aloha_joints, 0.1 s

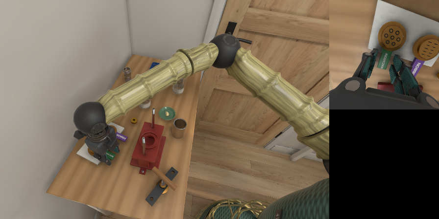R joints 104 16 77 88 104 82 -118, 765 102 31, 0 1 -100, 13 -99 -1, 42. Torso joints 457. Camera 489 228 628, 28 -56 -78, -85 -52 7
[1.816, 0.285, 1.350, 1.544, 1.813, 1.425, -2.054, 0.37, 0.457]

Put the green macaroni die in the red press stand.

[1.816, 0.283, 1.350, 1.543, 1.814, 1.425, -2.054, 0.30, 0.457]
